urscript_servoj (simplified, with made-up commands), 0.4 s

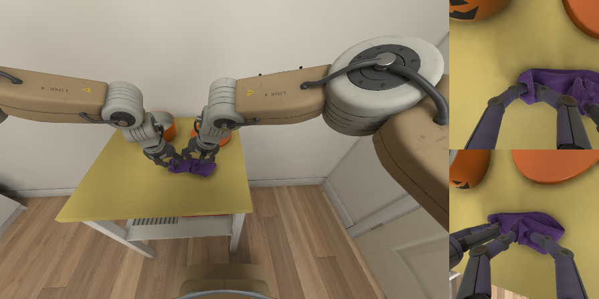R joints 111 -15 -117 70 -45 9 -85, 471 99 55, 28 33 -90, 2 -94 -34, 24, tips 0 -22 146, 0 19 146. L joints 112 22 -121 98 -60 -2 -98, 481 205 16, 26 -1 -96, 12 -99 4, 1, tips 0 19 145, 0 1 145. Torso joints 370. Base. Head 0 46. Camera 117 1 479, 69 0 -72, 0 -100 0
right: servoj([1.9357, -0.2652, -2.0358, 1.2171, -0.7904, 0.1604, -1.4906])
right: rq_move(207)
right: set_thumb([0.000, -0.022, 0.146])
right: set_index([0.000, 0.019, 0.146])
left: servoj([1.9467, 0.3780, -2.1104, 1.7051, -1.0391, -0.0319, -1.7046])
left: rq_move(252)
left: set_thumb([0.000, 0.019, 0.145])
left: set_index([0.000, 0.001, 0.145])
set_torso([0.370])
set_base([0.000, 0.000, 0.0000])
set_head([0.0000, 0.8006])

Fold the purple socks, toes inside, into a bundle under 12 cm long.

right: servoj([2.0231, -0.0553, -1.9523, 1.5203, -0.8511, 0.0939, -1.4474])
right: rq_move(194)
right: set_thumb([0.000, -0.024, 0.146])
right: set_index([0.000, 0.024, 0.147])
left: servoj([2.0252, 0.2984, -2.0693, 1.6948, -1.1063, 0.0495, -1.7154])
left: rq_move(255)
left: set_thumb([0.000, 0.002, 0.139])
left: set_index([0.000, 0.022, 0.131])
set_base([0.000, 0.000, 0.0001])
